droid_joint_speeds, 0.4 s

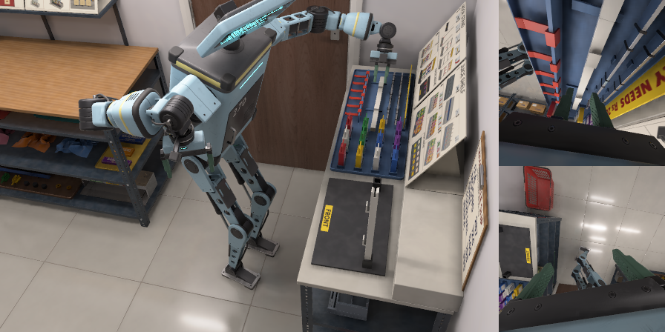R joints 60 128 -20 114 127 -103 63, 220 -508 435, 0 -1 -100, -82 -57 1, 110. L joints 64 73 -53 63 114 -84 85, 445 550 95, 9 -53 -84, 98 21 -3, 32. Torso joints 474. Base. Camera 949 -1276 1448, -40 59 -70, 87 48 -10

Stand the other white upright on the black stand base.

[0.00, 0.00, 0.00, 0.00, 0.00, 0.00, 0.00, 0.00, -0.13, 0.02, 0.07, 0.47, 0.12, 0.29, 0.30, 0.71, 0.000, 0.000, 0.000, 0.000]
